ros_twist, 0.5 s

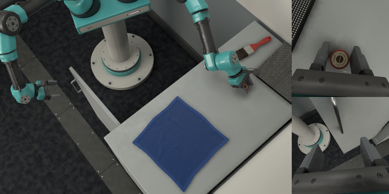R 486 -462 793, 4 84 -55, 100 -4 0, 78. L 919 448 952, 58 39 -71, 57 -82 1, 46. Camera 1367 -160 2350, -38 9 -92, 35 93 -6

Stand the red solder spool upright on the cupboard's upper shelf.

right_twist: {linear: {x: 0.000, y: 0.000, z: 0.000}, angular: {x: 0.00, y: 0.00, z: 0.00}}
right_gripper: {position: 0.078}
left_twist: {linear: {x: -0.004, y: -0.004, z: 0.010}, angular: {x: 0.00, y: -0.01, z: 0.02}}
left_gripper: {position: 0.001}
